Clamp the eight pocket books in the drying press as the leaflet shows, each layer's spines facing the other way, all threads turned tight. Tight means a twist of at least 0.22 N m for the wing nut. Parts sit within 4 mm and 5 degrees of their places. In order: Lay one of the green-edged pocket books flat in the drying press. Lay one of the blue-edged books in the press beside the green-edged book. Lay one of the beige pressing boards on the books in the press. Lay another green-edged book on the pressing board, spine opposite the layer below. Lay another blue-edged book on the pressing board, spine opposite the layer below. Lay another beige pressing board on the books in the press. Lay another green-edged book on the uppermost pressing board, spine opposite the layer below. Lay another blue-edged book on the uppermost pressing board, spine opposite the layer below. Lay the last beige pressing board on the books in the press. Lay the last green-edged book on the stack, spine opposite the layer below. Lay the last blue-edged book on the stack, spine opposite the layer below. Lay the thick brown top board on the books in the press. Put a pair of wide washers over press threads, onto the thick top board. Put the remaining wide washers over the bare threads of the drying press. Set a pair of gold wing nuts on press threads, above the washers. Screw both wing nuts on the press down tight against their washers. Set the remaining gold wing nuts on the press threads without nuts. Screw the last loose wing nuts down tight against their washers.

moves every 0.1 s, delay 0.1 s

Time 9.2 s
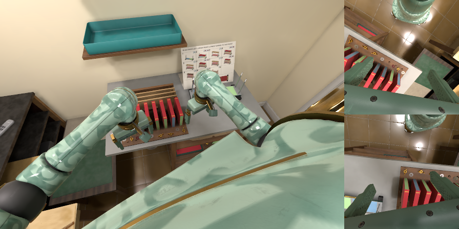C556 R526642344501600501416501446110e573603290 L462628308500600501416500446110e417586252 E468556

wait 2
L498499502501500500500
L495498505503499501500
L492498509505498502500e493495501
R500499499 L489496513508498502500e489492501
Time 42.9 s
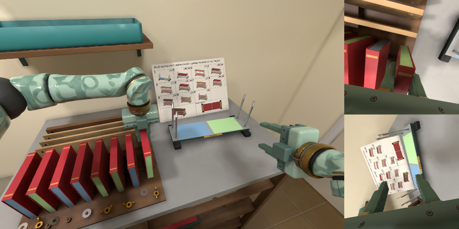C537 R565578326488542590505591458055e622572229 L471596343500600501596500528022e404538313 E518537

L501446500
L500461499
L500478499
hold
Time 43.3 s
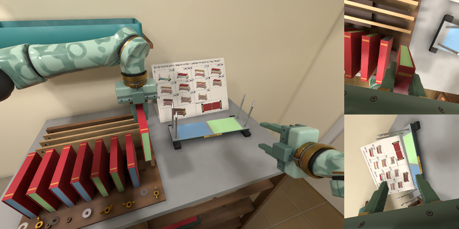C537 R565578327488542590505591458055e622572229 L471574343500600501596500528022e405527312 E518537

hold
hold
R497495499499500501500 L510498499501497498500
R494490499497500502500 L522498499503493495500
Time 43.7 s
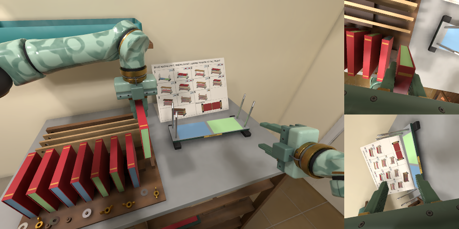C537 R565578326488542590505591458055e622572229 L471572343499600501596500529022e406526312 E518537

R490482499493500504500 L539498500507486492500
R487475498490501505500 L553498501511481490500
R484470497489501506500 L560496501513478488500
R483469496489500507500 L560493500513476487500
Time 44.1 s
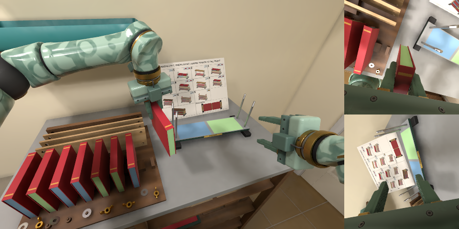C537 R560569326486551585499585448055e621564239 L490572343510598515586484549022e417529317 E518537

R482469496489500507500 L556490498513475486500
R482469495489500506500 L551488497513476486500
R482469494490500506500 L544485496514476486500
R482470495490500506500 L539483494514475486500
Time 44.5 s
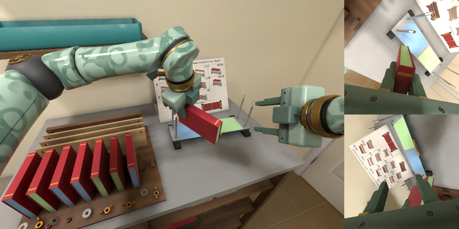C537 R553557325481561577491577436055e618555248 L510569343519591536561461569022e428530319 E518537

R484479499492500505500 L532482492513476487500e533481497
R487490503494500504500 L525482491512479488500e529475494
R490501508 L517485493510484491500
R493509512 L509489495506490494500
